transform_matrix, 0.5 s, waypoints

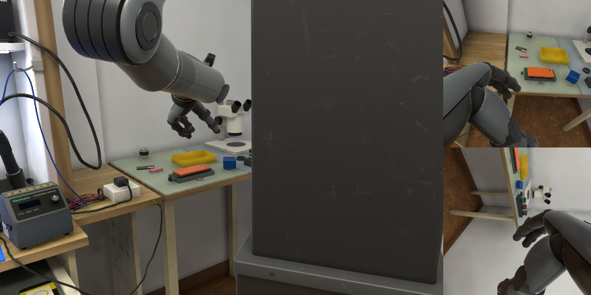R 285 44 963, 57 -48 -66, 64 77 0, 67, tips 17 5 124, 27 89 125, 6 89 124, -13 40 67. L 359 367 989, 57 -32 -76, -30 -94 17, 74, tips 17 -2 124, 28 -92 125, 6 -92 125, -13 -40 67. Base. Camera -513 -11 1178, 91 34 -24, 34 -94 -2
right matrix: -0.508 0.642 0.574 0.285 0.428 0.766 -0.479 0.044 -0.747 0.002 -0.665 0.963; gripper: 0.067; thumb: 0.017 0.005 0.124; index: 0.027 0.089 0.125; middle: 0.006 0.089 0.124; ring: -0.013 0.040 0.067
left matrix: 0.766 -0.299 0.569 0.359 -0.130 -0.939 -0.318 0.367 0.630 0.170 -0.758 0.989; gripper: 0.074; thumb: 0.017 -0.002 0.124; index: 0.028 -0.092 0.125; middle: 0.006 -0.092 0.125; ring: -0.013 -0.040 0.067
base: 0.000 0.000 0.000

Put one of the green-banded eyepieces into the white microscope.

right matrix: -0.508 0.643 0.573 0.285 0.428 0.766 -0.479 0.044 -0.747 0.002 -0.665 0.963; thumb: 0.017 0.005 0.123
left matrix: 0.766 -0.299 0.569 0.359 -0.130 -0.939 -0.318 0.367 0.629 0.170 -0.758 0.990; gripper: 0.073; middle: 0.006 -0.091 0.125
base: 0.024 0.000 0.022
